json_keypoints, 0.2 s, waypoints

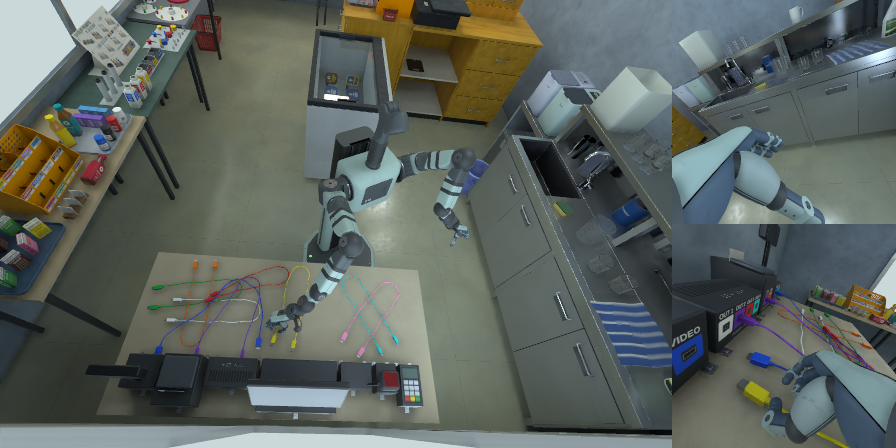R 427 -630 31, 35 -32 -88, -68 -74 0, 12, tips 15 23 90, 15 57 92, 5 37 62, -8 34 55. L 462 314 134, 42 0 -91, 0 -100 0, 81, tips 13 10 103, 18 -89 104, 3 -89 105, -11 -90 102. Base. Camera 755 -703 1336, -43 35 -83, 48 87 12
{"right": {"points": [384.9, -591.2, 136.5, 438.0, -618.2, 31.2, 416.6, -641.3, 31.1], "thumb": [14.6, 22.7, 90.3], "index": [14.5, 57.0, 91.9], "middle": [5.5, 36.6, 62.4], "ring": [-8.4, 33.8, 55.2]}, "left": {"points": [411.0, 314.0, 243.3, 461.6, 263.3, 134.6, 461.6, 363.9, 134.3], "thumb": [12.6, 10.3, 103.3], "index": [17.8, -89.0, 104.3], "middle": [3.4, -89.5, 105.3], "ring": [-10.6, -90.1, 102.1]}, "base": [0.0, 0.0, 0.000]}

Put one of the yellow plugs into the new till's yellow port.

{"right": {"points": [386.9, -596.9, 115.8, 440.9, -624.9, 11.2, 420.3, -647.4, 11.0], "thumb": [14.7, 23.0, 90.4], "index": [14.6, 56.1, 91.8], "middle": [5.5, 36.8, 61.9], "ring": [-8.4, 33.8, 55.3]}, "left": {"points": [410.7, 313.7, 243.4, 461.3, 263.0, 134.8, 461.4, 363.6, 134.4]}, "base": [-0.2, 0.2, 0.000]}
